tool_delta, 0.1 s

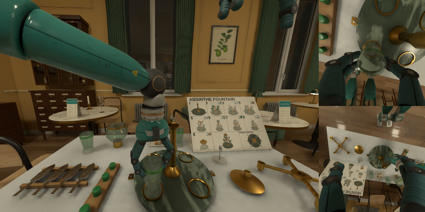R 182 -127 217, 0 100 0, -96 0 -29, 126, tips 0 -75 146, 12 74 147, -12 74 147. L -18 229 269, 0 100 0, 96 0 29, 45, tips 0 31 145, 12 -31 147, -12 -30 147. Base. Head -17 11. Camera 332, 0 19 98, 100 0 0

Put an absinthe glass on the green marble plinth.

R500500500 L500500499500500500498t500501500i500499500m500499500
